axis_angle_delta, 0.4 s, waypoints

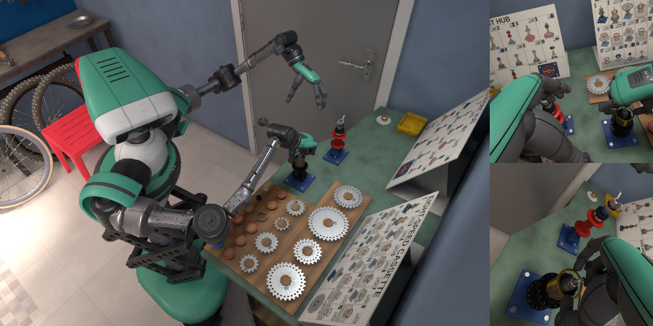R 553 151 133, 1 -1 -100, 61 79 0, 22, tips 17 21 106, 17 72 107, 6 44 64, -10 42 58, -21 41 52. L 553 276 272, -11 -41 -90, -96 28 -1, 96, tips 15 12 123, 21 -106 124, 4 -106 125, -13 -107 122, -28 -104 102. Base. Camera 609 -644 995, -21 64 -74, 97 20 -10

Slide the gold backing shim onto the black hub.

right position: 0.1 -0.1 -0.5; rotation: -0.95 -0.32 0.00 0.5; gripper: 0.7; thumb: 0.0 0.3 -0.1; index: 0.1 -0.4 -0.1; middle: 0.0 0.0 0.0; ring: 0.0 0.0 0.0; little: 0.0 0.0 0.0
left position: 0.0 0.0 0.0
base: 0.0 0.0 0.0
